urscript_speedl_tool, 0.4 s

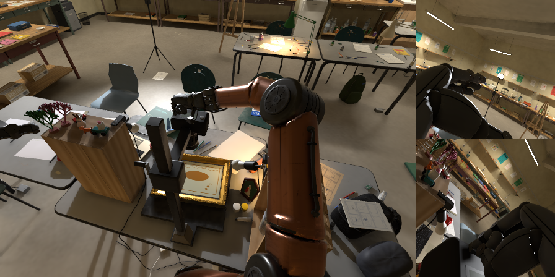R -132 497 640, -35 91 23, -75 -42 51, 0, tips 18 37 67, 14 40 105, 5 37 62, -8 34 56. L -268 156 216, 54 10 83, 76 38 -54, 81, tips 13 10 103, 18 -89 104, 3 -89 105, -11 -90 102. Camera 1892, 0 71 70, 100 0 0

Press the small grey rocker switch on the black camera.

speedl(in_tool([-0.001, 0.016, -0.033, 0.00, 0.00, 0.00]), a=5) # right
rq_move(255) # right
set_thumb([0.000, 0.000, 0.000]) # right
set_index([0.000, -0.004, -0.001]) # right
set_middle([0.000, 0.000, 0.000]) # right
set_ring([0.000, 0.000, 0.000]) # right
speedl(in_tool([0.000, 0.000, 0.000, 0.00, 0.00, 0.00]), a=5) # left
rq_move(0) # left
set_thumb([0.000, 0.000, 0.000]) # left
set_index([0.000, 0.000, 0.000]) # left
set_middle([0.000, 0.000, 0.000]) # left
set_ring([0.000, 0.000, 0.000]) # left
